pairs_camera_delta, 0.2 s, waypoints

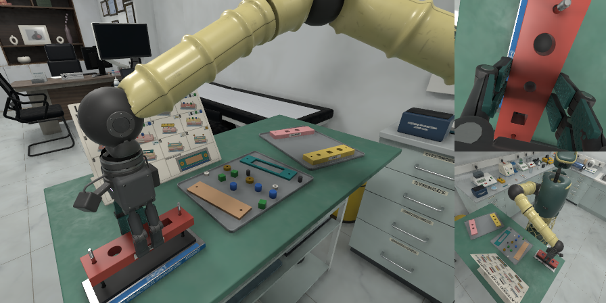R -165 156 449, 1 89 45, -69 -32 65, 56. Camera 431, -2 -90 -44

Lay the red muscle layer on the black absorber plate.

position x=+1 y=+23 z=+11 rotation rx=+0.0 ry=-0.1 rz=+0.0 grip=-12
